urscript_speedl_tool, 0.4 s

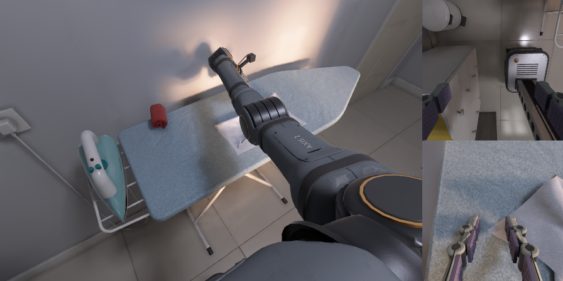R 158 532 701, 55 78 30, 50 -2 -87, 35. L -469 304 44, 0 100 0, 85 0 52, 106. Camera 1436, 0 77 64, 100 0 0

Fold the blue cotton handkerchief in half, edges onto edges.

speedl(in_tool([-0.005, 0.004, 0.007, 0.00, 0.01, 0.00]), a=5) # right
rq_move(187) # right
speedl(in_tool([-0.002, -0.002, 0.000, 0.00, 0.00, 0.00]), a=5) # left
rq_move(0) # left
